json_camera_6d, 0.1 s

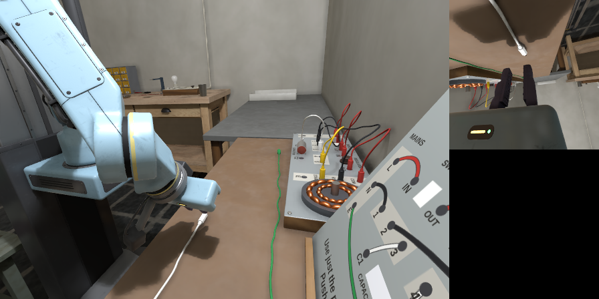R -64 107 424, 30 57 77, -91 -8 41, 21. Base. Camera 304, -7 -93 -35
{"arm": {"position": [-0.064, 0.107, 0.424], "rotation": [-0.290, 0.819, -0.495, -0.910, -0.076, 0.407], "gripper": 0.021}, "base": [0.000, 0.000, 0.000]}

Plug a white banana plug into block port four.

{"arm": {"position": [-0.065, 0.109, 0.424], "rotation": [-0.300, 0.821, -0.485, -0.906, -0.086, 0.414], "gripper": 0.021}, "base": [0.000, 0.000, 0.000]}
